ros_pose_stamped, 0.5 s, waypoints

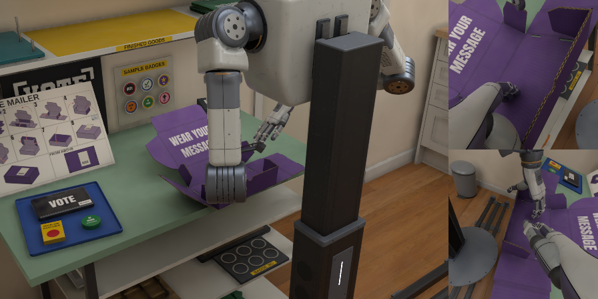R 271 -185 939, -27 -12 -96, 18 97 -17, 30, tips 55 104 74, 27 144 96, 4 153 102, -18 145 98, -40 122 86. L 246 72 847, -19 11 -98, -88 43 21, 96, tips 18 22 118, 21 -114 119, 4 -115 120, -12 -116 116, -28 -112 97. Base. Camera -900 934 1766, 71 -53 -47, -59 -80 0
right_pose: {position: {x: 0.2711, y: -0.1851, z: 0.9389}, orientation: {x: -0.099, y: -0.984, z: 0.074, w: 0.127}}
right_gripper: {position: 0.0298}
right_thumb: {thumb_x: 0.0554, thumb_y: 0.1037, thumb_z: 0.0742}
right_index: {index_x: 0.0270, index_y: 0.1438, index_z: 0.0961}
right_middle: {middle_x: 0.0039, middle_y: 0.1533, middle_z: 0.1016}
right_ring: {ring_x: -0.0179, ring_y: 0.1449, ring_z: 0.0979}
right_little: {little_x: -0.0399, little_y: 0.1223, little_z: 0.0857}
left_pose: {position: {x: 0.2461, y: 0.0717, z: 0.8466}, orientation: {x: 0.527, y: -0.843, z: -0.096, w: 0.050}}
left_gripper: {position: 0.0960}
left_thumb: {thumb_x: 0.0178, thumb_y: 0.0220, thumb_z: 0.1176}
left_index: {index_x: 0.0211, index_y: -0.1143, index_z: 0.1190}
left_middle: {middle_x: 0.0039, middle_y: -0.1153, middle_z: 0.1200}
left_ring: {ring_x: -0.0124, ring_y: -0.1156, ring_z: 0.1163}
left_little: {little_x: -0.0281, little_y: -0.1122, little_z: 0.0966}
base: {forward: 0.0000, left: 0.0000, turn_left: 0.000}

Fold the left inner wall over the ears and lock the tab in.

right_pose: {position: {x: 0.2809, y: -0.1648, z: 0.9234}, orientation: {x: -0.154, y: -0.968, z: -0.098, w: 0.172}}
right_gripper: {position: 0.0300}
right_thumb: {thumb_x: 0.0562, thumb_y: 0.1042, thumb_z: 0.0743}
right_index: {index_x: 0.0269, index_y: 0.1437, index_z: 0.0962}
right_middle: {middle_x: 0.0038, middle_y: 0.1534, middle_z: 0.1015}
right_ring: {ring_x: -0.0179, ring_y: 0.1455, ring_z: 0.0964}
right_little: {little_x: -0.0398, little_y: 0.1218, little_z: 0.0859}
left_pose: {position: {x: 0.2414, y: 0.0767, z: 0.8385}, orientation: {x: 0.527, y: -0.840, z: -0.115, w: 0.063}}
left_thumb: {thumb_x: 0.0178, thumb_y: 0.0210, thumb_z: 0.1186}
left_index: {index_x: 0.0211, index_y: -0.1140, index_z: 0.1193}
left_middle: {middle_x: 0.0029, middle_y: -0.1064, middle_z: 0.1230}
left_ring: {ring_x: -0.0124, ring_y: -0.1156, ring_z: 0.1168}
left_little: {little_x: -0.0281, little_y: -0.1124, little_z: 0.0969}
base: {forward: 0.0000, left: 0.0002, turn_left: 0.000}
